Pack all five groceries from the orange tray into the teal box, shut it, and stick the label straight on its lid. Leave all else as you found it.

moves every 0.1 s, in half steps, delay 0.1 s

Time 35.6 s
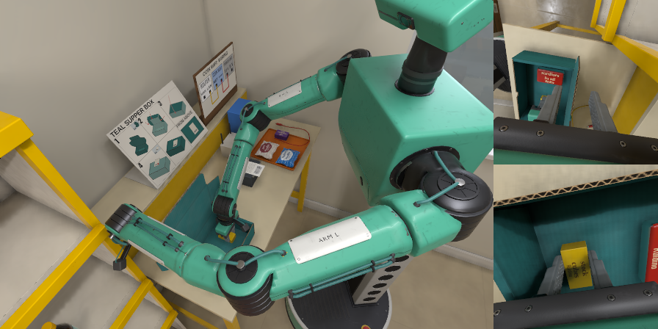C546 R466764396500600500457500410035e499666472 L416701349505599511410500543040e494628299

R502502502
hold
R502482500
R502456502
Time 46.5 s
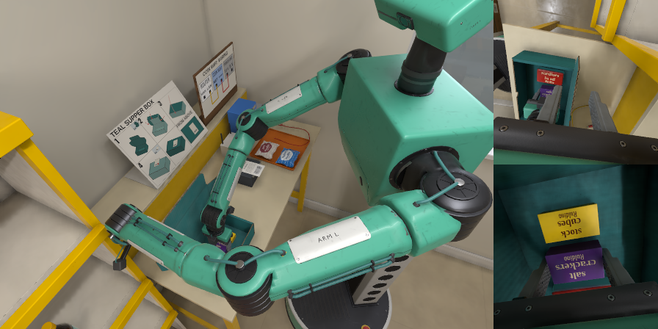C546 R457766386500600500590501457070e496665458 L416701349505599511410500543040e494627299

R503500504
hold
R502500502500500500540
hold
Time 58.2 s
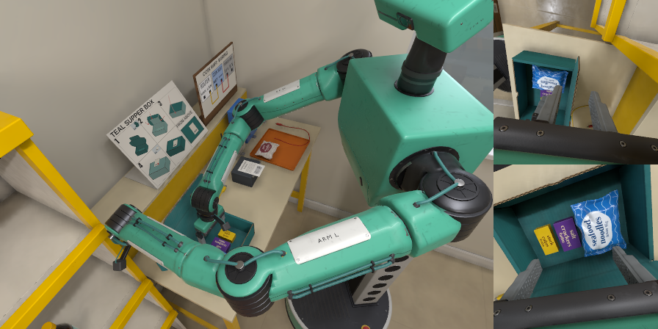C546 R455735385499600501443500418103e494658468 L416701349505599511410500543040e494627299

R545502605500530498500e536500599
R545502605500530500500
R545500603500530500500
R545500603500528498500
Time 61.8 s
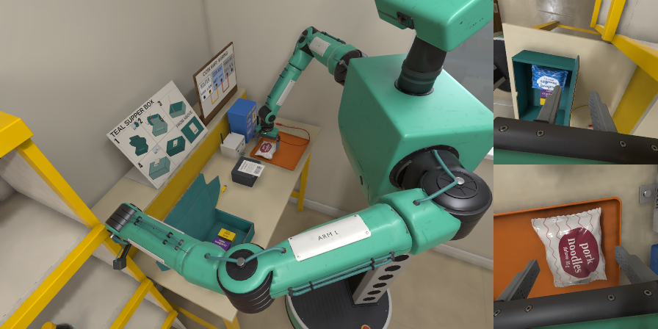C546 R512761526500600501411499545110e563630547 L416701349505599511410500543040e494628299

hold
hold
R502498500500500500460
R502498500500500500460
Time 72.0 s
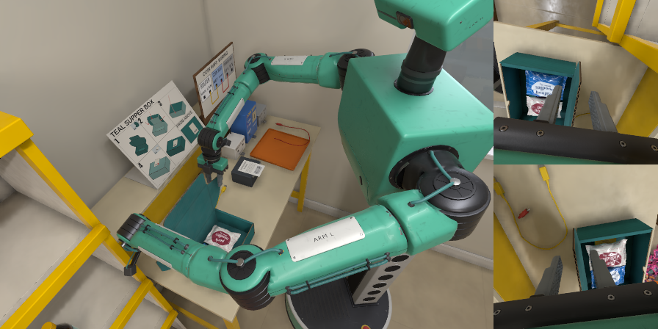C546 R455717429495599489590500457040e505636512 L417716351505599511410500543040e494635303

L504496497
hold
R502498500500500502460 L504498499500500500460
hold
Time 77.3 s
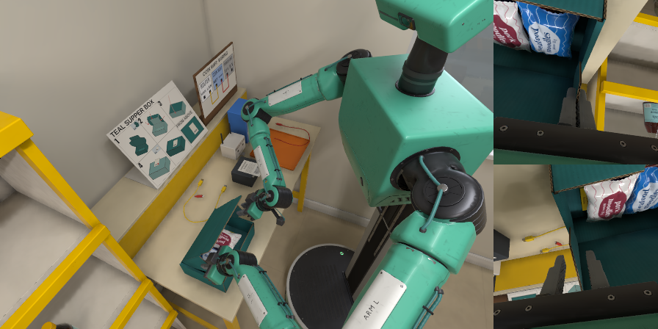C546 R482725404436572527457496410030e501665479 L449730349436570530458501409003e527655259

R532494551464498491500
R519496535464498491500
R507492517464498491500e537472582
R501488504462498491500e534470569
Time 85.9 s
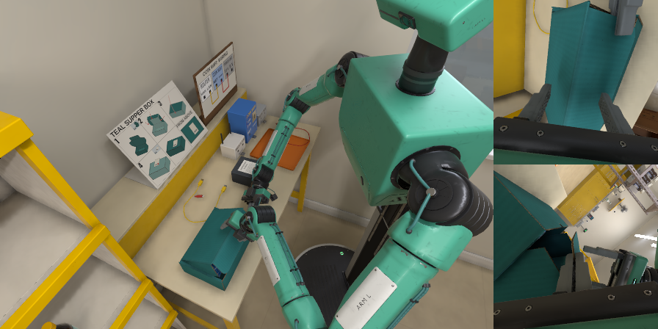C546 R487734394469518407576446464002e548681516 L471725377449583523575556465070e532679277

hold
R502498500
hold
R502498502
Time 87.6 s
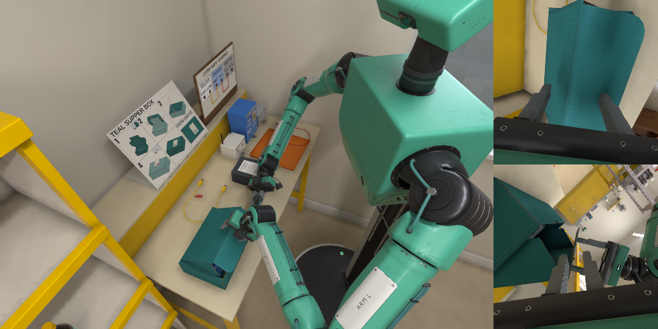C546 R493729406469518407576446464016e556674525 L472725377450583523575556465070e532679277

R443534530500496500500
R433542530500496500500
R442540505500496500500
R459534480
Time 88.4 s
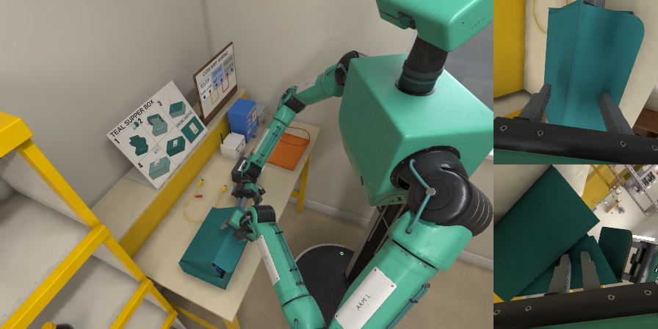C546 R476743408472517406578446467015e544679515 L472725377450583523575556465070e532679277

hold
hold
R504506499
R504508499
hold
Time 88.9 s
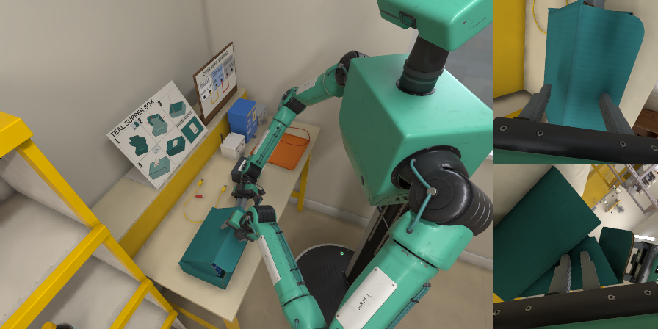C546 R476743408472516405578446467015e544680515 L472725377449583523575556465070e532679277

hold
L487504509
R504508499 L474510515500498500500
L465514521
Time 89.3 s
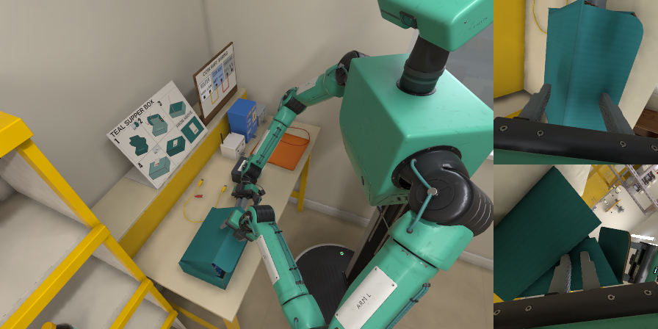C546 R476743408472516405578447467015e544680515 L470726378450583523576555465071e532679278

R504508499 L467518521500498498500
L477524517498500490500
L487532509495500485500e476494525
L496538501492500481500
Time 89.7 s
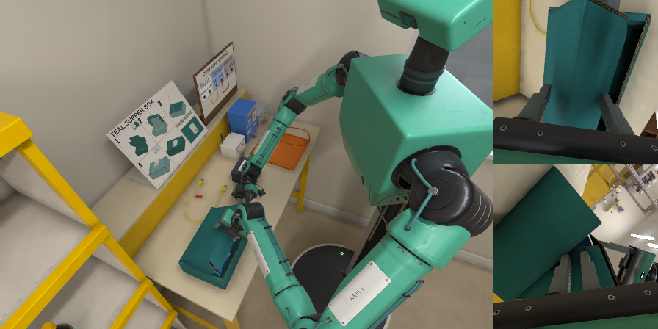C546 R476743408472516405578447468015e544680515 L465731381454586521579550465071e528680284

L504542497490500480500
L507540496492500479497
L507534496493502483500
L504522497
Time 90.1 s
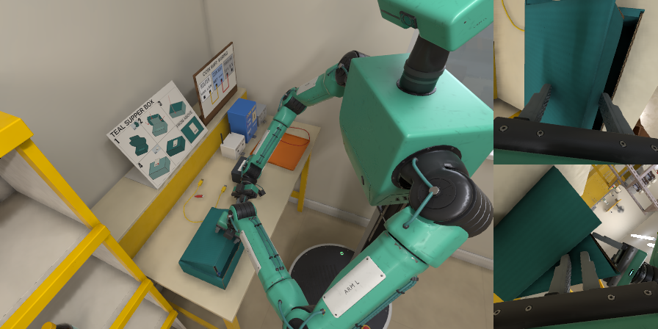C546 R476743408472516405578447467015e544680515 L466738381466593515585537462070e525680289

hold
L500504498500500498500
hold
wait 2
R508486511504500497509 L509488482499498496513
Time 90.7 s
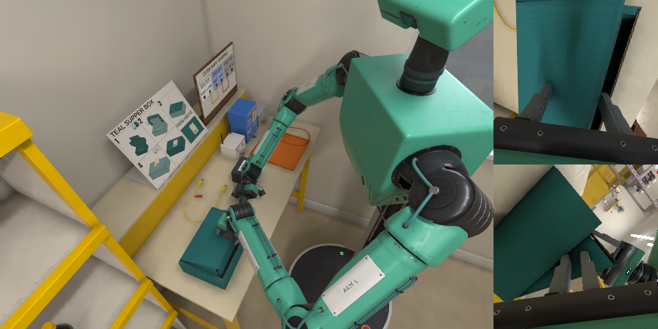C546 R476743408472516405578447468015e544680514 L466740380468594514586535462069e524680290

R515464526 L522478465497496495500
R526454550508502500500 L543486459496498493500e511490465
R538454566515504505500 L559508468496500491500e517498470
R538468560524506509500 L549534480496500493500e520508486
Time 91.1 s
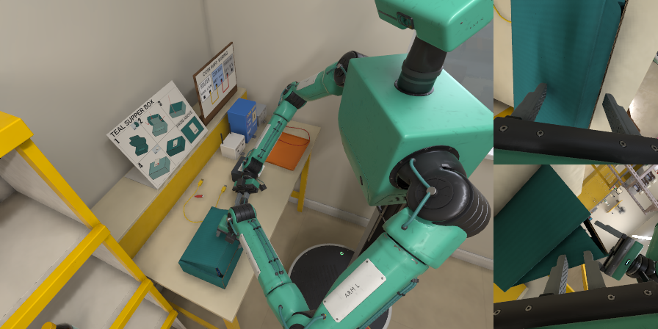C546 R478738413471519406577447466024e546674522 L470738375472595512587531462082e526679285

R528484539531508512500 L531554490e518516500
R522494526533508514500 L513556493
R520496527536508515500 L505546495
R520494529536510515500 L504530497
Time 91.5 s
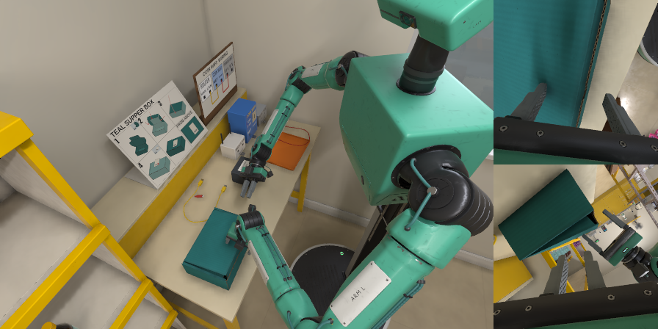C546 R485734424464535413579462452024e553663532 L477746372474596511588528462082e530681283

R522494528533510514500 L502514498
R524494528533508514500 L502482498
R524494528535508513500 L500450500
R522494528536510515500 L485424507499500496500e466472503
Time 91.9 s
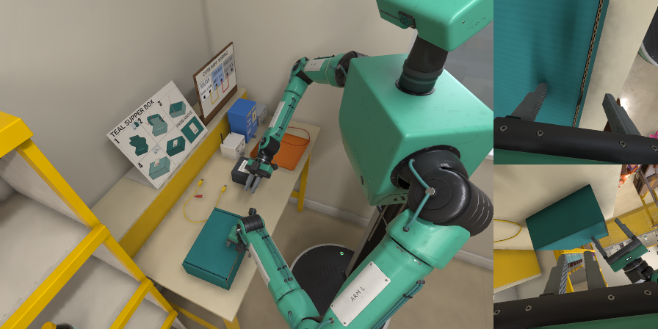C546 R489733430455551427578484440024e556656537 L477749372475596511588527462082e531682283

R520496529536510515500 L464414513496500491500
R520498531535510513500 L440426524493500485500
R519500533535510513500e499488504 L425446533492500481500
R521502535535510513500 L416456539492500479500
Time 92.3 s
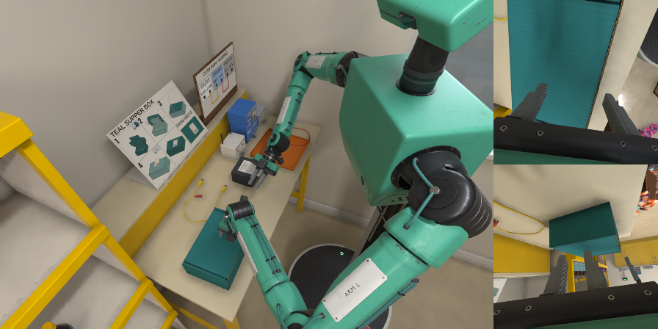C546 R493732437444563446574509434024e558652540 L470733375480598508590521461082e522676287

R519502533534508516500 L418458537492502481500
R521504533534508516500 L434464529493502485500
R523506532535510513500 L455472519496500489500
R522506530535510513500 L477484509
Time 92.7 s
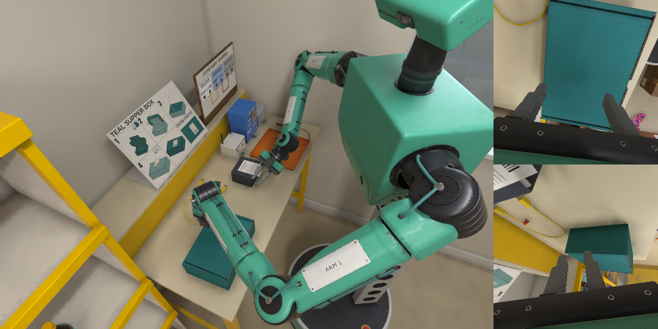C546 R496733445434567466568533435024e559651540 L452725383494600502592506460082e509668304

R521506533536510515500
R519506535536510515500
R521504533535510513500
R521504533535510513500
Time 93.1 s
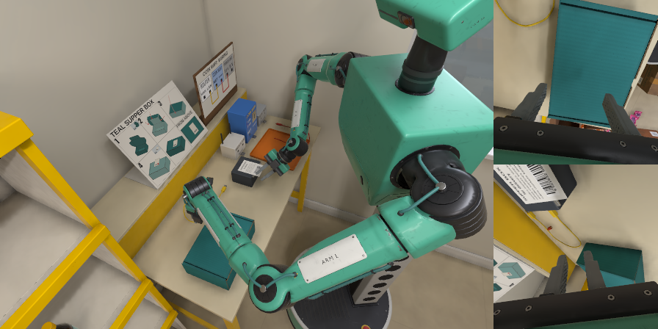C546 R500734452426566488559556442024e561655539 L449723384497600502592504460082e507667308

R521506535536510515500e499530486
R521504535536510515500 L502498500e495494503
R521502535536510515500
R521504535536510515500
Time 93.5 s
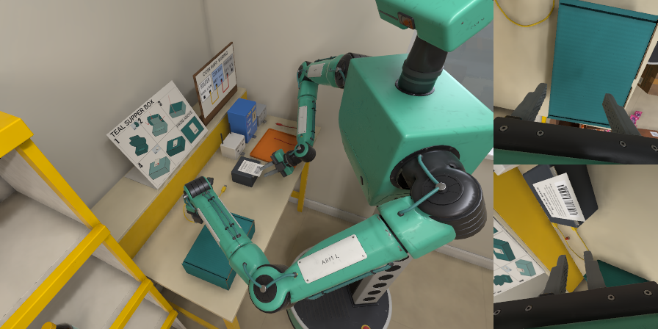C546 R504735460419558509549575455024e562661536 L449724384497600502592504460082e506666308

R523504532535510513500 L504498497500500500500
R521502533535512513500
R521500533533510514500 L502498498
R517500525527508513500
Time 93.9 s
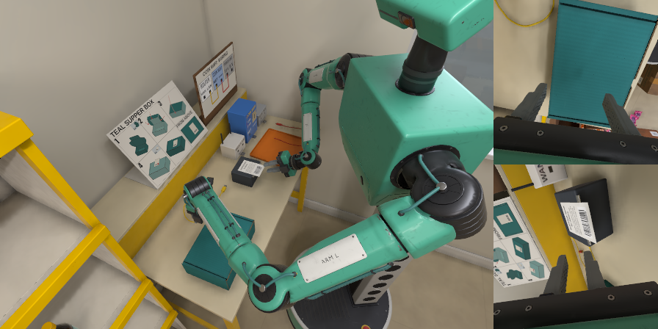C546 R509736467415545528538588474024e564667533 L449723384497600501592503460082e506666308

R516500517520506510500
R510500508511504506500
hold
hold
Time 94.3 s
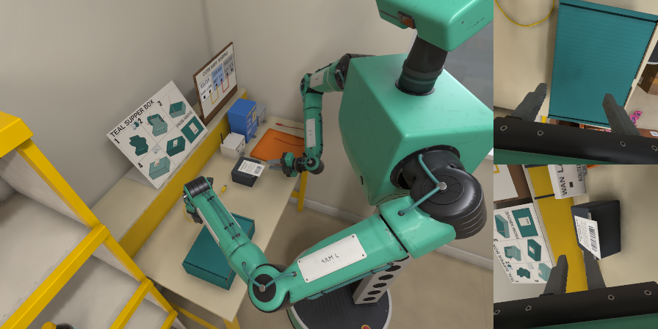C546 R511736471414534538531594486024e566671530 L449723384497600501592503460082e506666308

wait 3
L502498498
R501498496
L500498498
hold
hold
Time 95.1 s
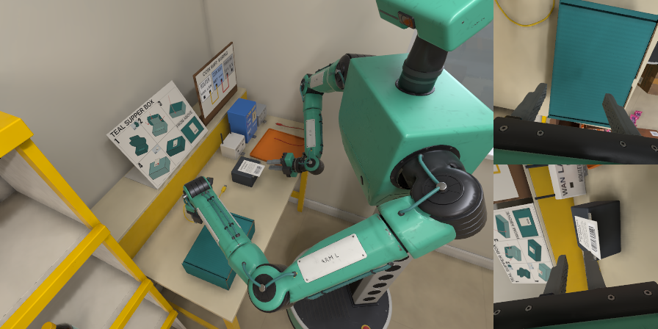C546 R511737471414534538531594486024e566671530 L449723384497600501592503460082e506666308

R496524501
R489550504502502500500
R473556509e484520481
R462548516
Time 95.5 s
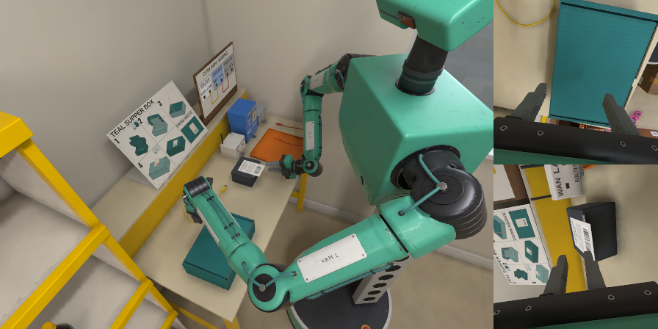C546 R510742472414534539531594486024e565674528 L449723384497600501592503460082e506666308

R458532516
R466520515
R481506508
R495500503
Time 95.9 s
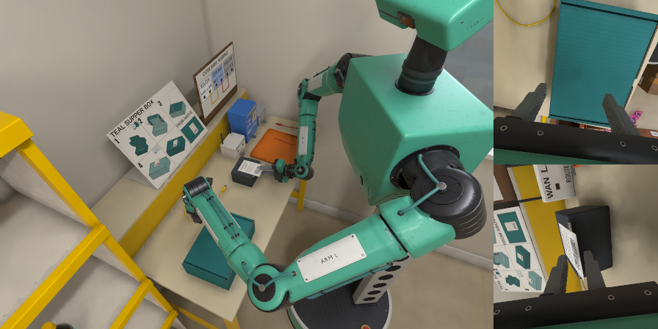C546 R501750475414533539531594487024e562675526 L449724384497600501592503460082e506666308

L504498497
hold
R502496498500500500476 L502498498500500500460
L502498498500500500460
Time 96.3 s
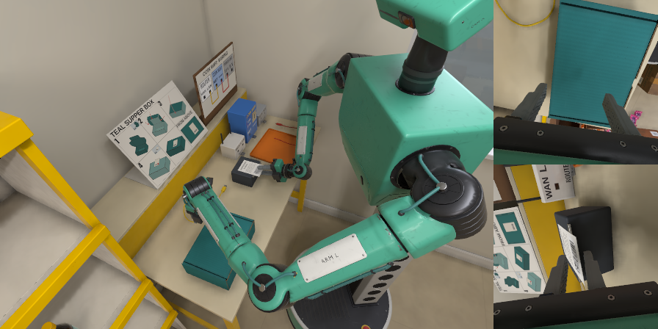C546 R501750476414534539531594487024e562675526 L449723384497600501592503460082e506666308

L502498498500500500460
L504498497500500500460
L502500500500500500464
hold
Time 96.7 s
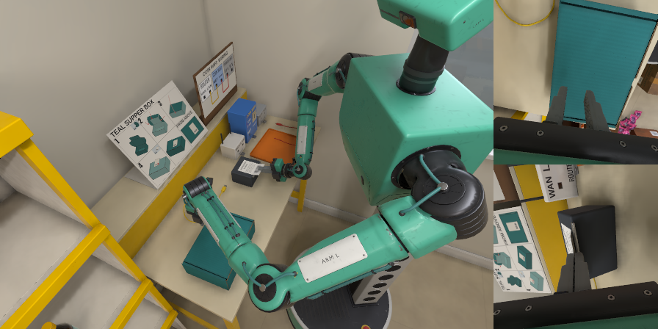C546 R500749476414532539529595487000e562675527 L449723384497600501592503460016e506666308

R504504497 L504498499
R507482496 L513498495
R509452494 L523498491500498500500
R511418484 L521496492
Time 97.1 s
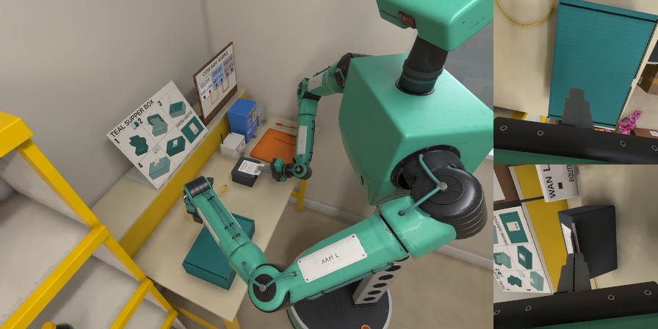C546 R500748476414533539530595487000e562674527 L450724384497600501592503460000e506666308

R504406471e489474516
R489430443e475508489
R471462416e465544458
R461482398e460564434
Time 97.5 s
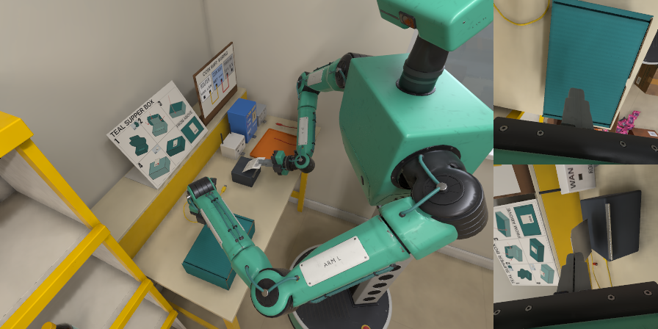C546 R500732470414534539531594486000e560671530 L452723383497600501592503461000e507667306

R459488394e459564427
R461492396e458562421
R463494395e457556417
R463496395500498500500e459550414 L504498499
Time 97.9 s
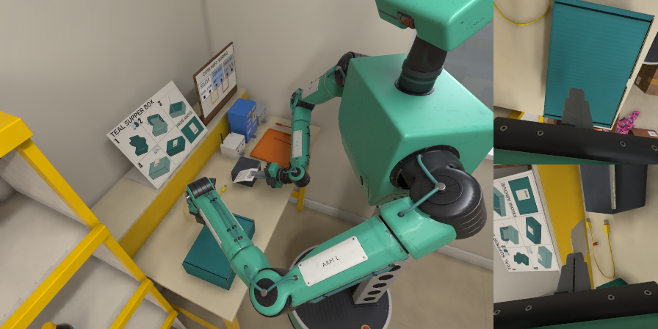C546 R492729448414534539531594487000e552684515 L452724383497600501592503461000e507667306

R461496396e458544411
R461498396e459540408
R461498396498498500500e461534406
R463500397e463528405
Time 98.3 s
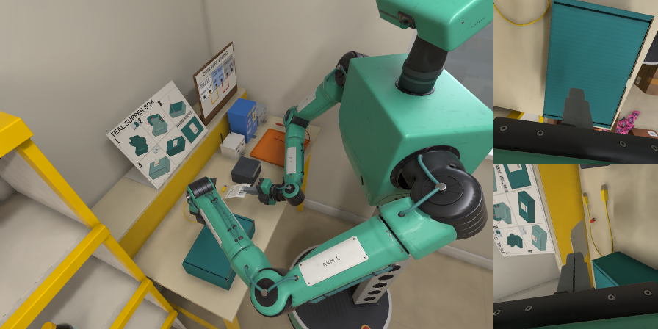C546 R483729426414534539531594487000e544694496 L452724383497600501592503461000e507667306

R463498397e464522403
R463498397e466516401
R461498398500498500500e468510398
R461500398e470506398
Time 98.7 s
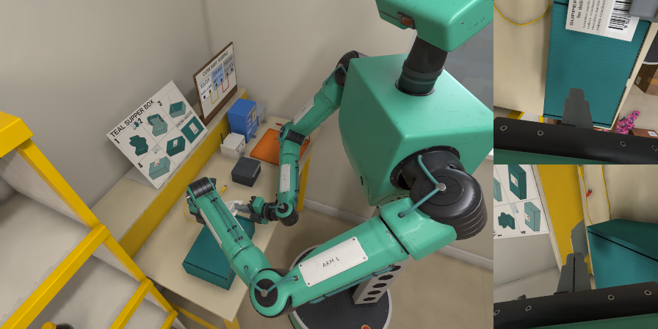C546 R475729405414534538531594487000e536699475 L452723383497600501592503461000e507667306

R464502399e474502399
R474516411e484500409
R484530430
R500542457500498498500
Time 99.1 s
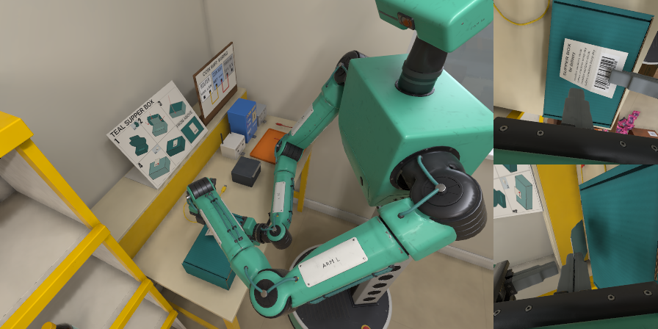C546 R467730384413533538531594487000e531700454 L452724383497600501592503461000e507667306

R511546482
R513546495
R512540498
R508524498
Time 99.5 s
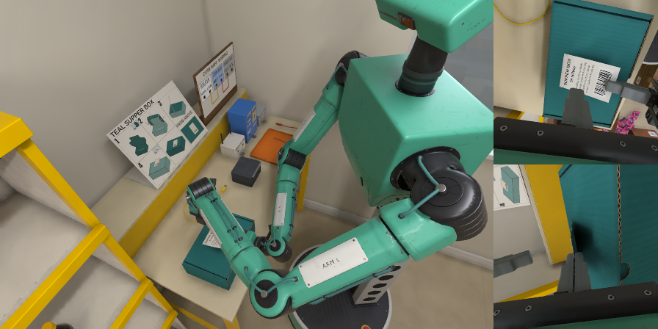C546 R467740378414534537531594487000e534701446 L452723383497600501592503461000e507667306

hold
hold
hold
hold
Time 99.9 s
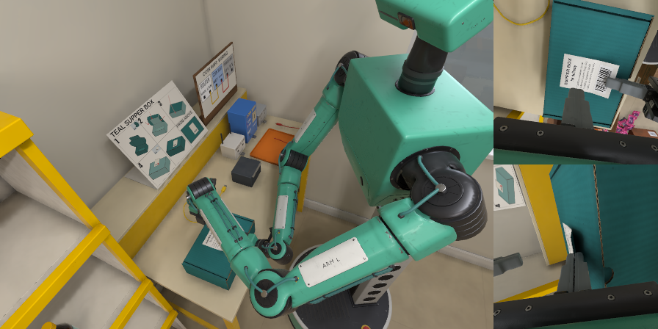C546 R468743378414534537531594487000e535702445 L452724383497600501592503461000e507667306

hold
R504498501 L502498502
L503498504
hold
R502498502
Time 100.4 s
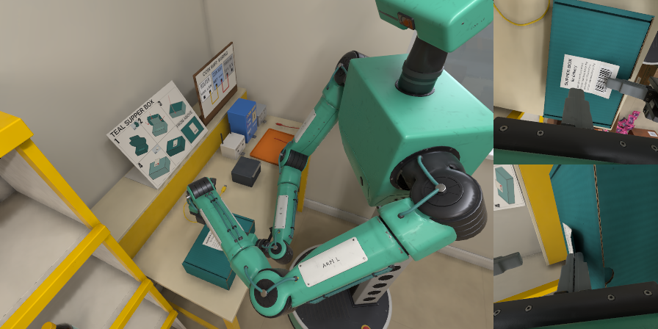C546 R468743378413534537531594487000e535702446 L452724384497600501592503461000e507667306

hold
R502498502500500500516 L504502499
L508522498
L512546498
L515570495
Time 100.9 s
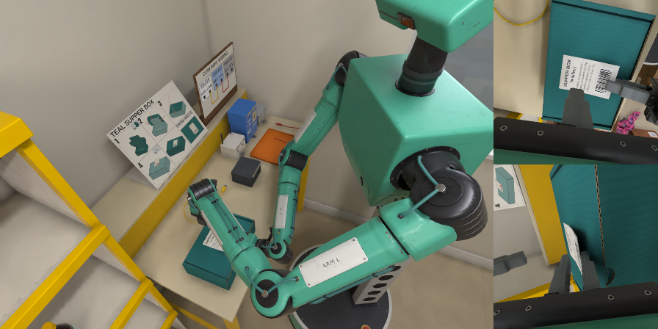C546 R468743378413534537531594487016e535702446 L453727383497600501592503461000e508668306

L517584495e519528504
L517580495
L513562495
L508542498
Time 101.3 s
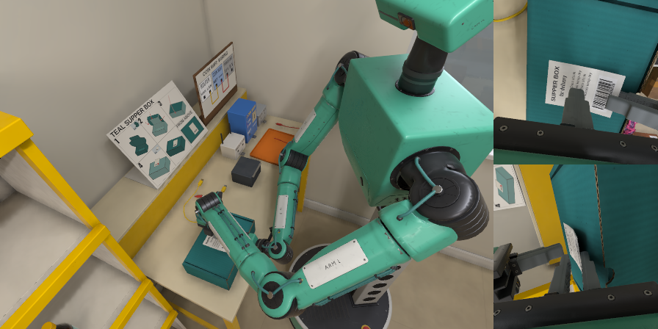C546 R468743378413534537531594487016e535702446 L456743382497600501592503461000e512674307

L506528499
L502512502
hold
hold
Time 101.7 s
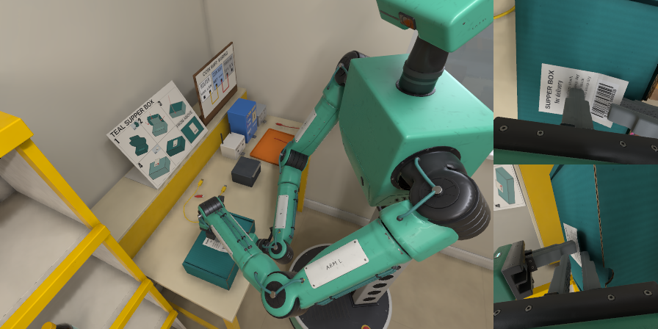C546 R468743378413534537531594487016e535702446 L456748382497600501592504461000e514676308

hold
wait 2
R500498502
hold
hold
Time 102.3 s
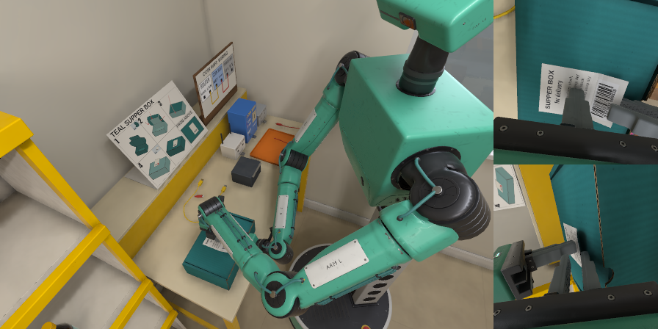C546 R468743378413534537532594487016e535702446 L456748382497600501592503461000e514676308

R519496494 L504490501
R540492486 L506476499
R564482475 L507466496
R577474468e519506484 L513466495
